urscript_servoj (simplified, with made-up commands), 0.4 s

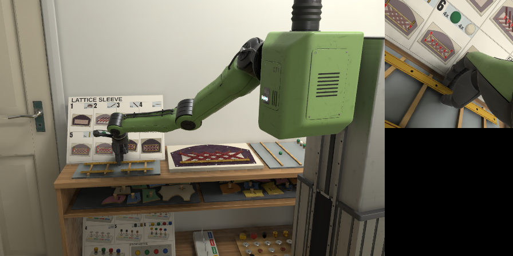R joints 27 44 47 -74 80, 436 -669 24, -1 -4 -100, -19 -98 4, 16, tips 14 30 125, 24 61 125, 6 61 125, -10 40 64. Torso joints 767. Base. Camera 542 708 548, -29 -92 -27, -95 30 0
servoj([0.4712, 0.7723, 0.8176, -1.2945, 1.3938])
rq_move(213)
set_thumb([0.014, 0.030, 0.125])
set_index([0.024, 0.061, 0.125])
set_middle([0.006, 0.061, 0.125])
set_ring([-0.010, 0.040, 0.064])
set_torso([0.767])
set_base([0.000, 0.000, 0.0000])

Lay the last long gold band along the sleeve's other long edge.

servoj([0.4581, 0.7791, 0.8477, -1.3189, 1.3952])
rq_move(253)
set_thumb([0.015, 0.034, 0.124])
set_index([0.024, 0.060, 0.125])
set_middle([0.006, 0.060, 0.125])
set_ring([-0.010, 0.040, 0.063])
